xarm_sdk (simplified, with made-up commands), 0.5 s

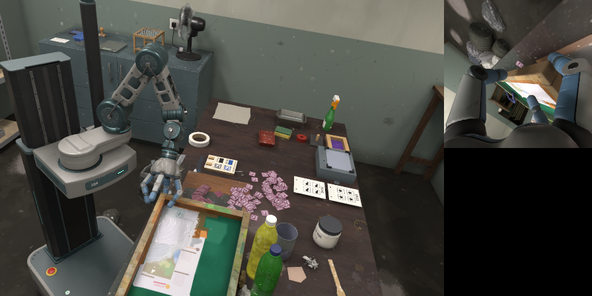R 381 118 132, 36 -56 -75, 84 54 0, 63, tips 0 -41 158, 85 0 155, 0 41 158, -124 0 138. Camera 1062 -455 1006, -49 66 -57, 74 66 12
arm.set_servo_cartesian([380.8, 118.2, 132.1, -179.8, 41.6, 123.0])
arm.set_gripper_position(336)
arm.move_thumb(0.0, -41.2, 157.5)
arm.move_index(85.2, 0.0, 154.9)
arm.move_middle(0.0, 41.1, 157.7)
arm.move_ring(-124.0, 0.0, 138.1)

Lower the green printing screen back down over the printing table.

arm.set_servo_cartesian([383.8, 110.6, 133.3, -180.0, 41.2, 121.6])
arm.move_thumb(0.0, -40.6, 157.5)
arm.move_index(76.2, 0.0, 156.8)
arm.move_middle(0.0, 42.0, 157.6)
arm.move_ring(-124.4, 0.0, 137.6)
